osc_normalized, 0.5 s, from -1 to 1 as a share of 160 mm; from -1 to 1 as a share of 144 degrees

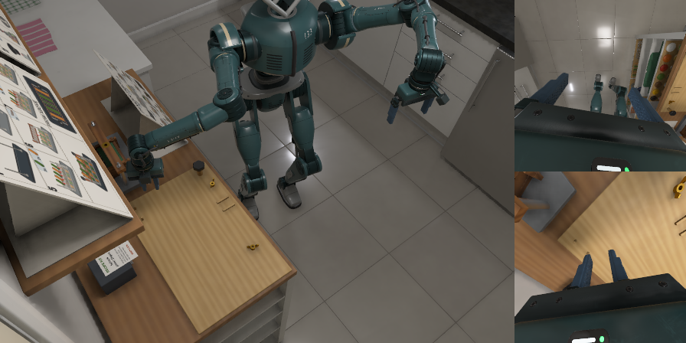R 351 -592 148, 0 -1 -100, 22 98 -1, 30. L 540 210 391, 0 0 -100, 0 -100 0, 110. Base. Camera 1265 -565 1403, -55 21 -81, 35 94 1

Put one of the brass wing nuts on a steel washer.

[0.660, 0.425, -0.355, 0.000, 0.003, 0.354, 0.45, 0.000, 0.000, 0.000, 0.000, 0.000, 0.000, -1.00, 0.000, 0.000, 0.000]
